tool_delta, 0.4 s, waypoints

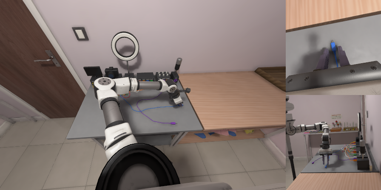R 280 574 439, 53 85 7, 12 0 -99, 26. Base. Camera 1412, 0 74 67, 100 0 0

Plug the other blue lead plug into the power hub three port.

R497500523500500500500 B500500500
